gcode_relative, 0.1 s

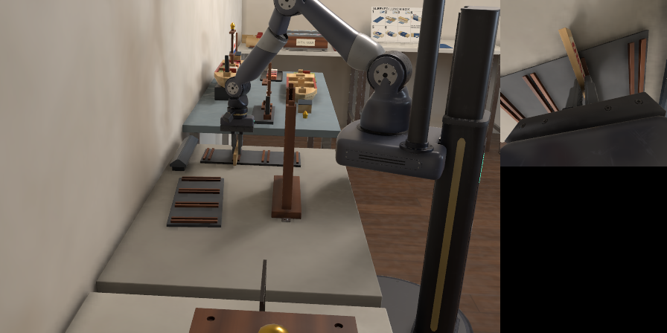R 553 -4 35, 0 0 -100, 93 36 0, 8. Base. Camera -253 1674 635, 39 -86 -33, -91 -42 2

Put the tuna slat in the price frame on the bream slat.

G91 G1 X-0.3 Y4.2 Z14.0 A0.0 B0.0 C0.0 S0.0
